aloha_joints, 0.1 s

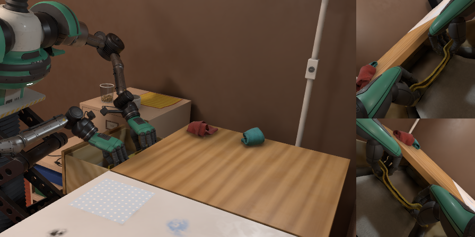R joints 34 29 -72 117 -20 -77 72, 423 10 100, 24 3 -97, 96 12 25, 1, tips 17 40 123, 22 57 125, 4 57 124, -13 52 121, -28 55 109. L joints 60 69 -90 120 2 -27 67, 456 152 96, 20 -13 -97, -82 52 -24, 1, tips 16 -40 124, 22 -57 125, 4 -55 125, -12 -50 122, -27 -52 109. Torso joints 167. Base. Camera 873 -1017 670, -23 92 -33, 96 26 7
[1.052, 1.197, -1.576, 2.092, 0.031, -0.464, 1.171, 0.01, 0.016, -0.040, 0.124, 0.022, -0.057, 0.125, 0.004, -0.055, 0.125, -0.012, -0.050, 0.122, -0.027, -0.052, 0.109, 0.593, 0.502, -1.263, 2.048, -0.342, -1.343, 1.256, 0.01, 0.017, 0.040, 0.123, 0.022, 0.057, 0.125, 0.004, 0.057, 0.124, -0.013, 0.052, 0.121, -0.028, 0.055, 0.109, 0.167, 0.000, 0.000, 0.000]

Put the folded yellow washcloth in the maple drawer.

[1.076, 1.197, -1.600, 2.096, 0.079, -0.473, 1.130, 0.00, 0.017, -0.058, 0.116, 0.020, -0.044, 0.121, 0.004, -0.051, 0.123, -0.012, -0.050, 0.122, -0.027, -0.052, 0.109, 0.591, 0.497, -1.259, 2.050, -0.316, -1.355, 1.244, 0.00, 0.017, 0.056, 0.116, 0.020, 0.047, 0.121, 0.004, 0.053, 0.123, -0.013, 0.052, 0.121, -0.028, 0.055, 0.109, 0.167, 0.000, 0.000, 0.000]
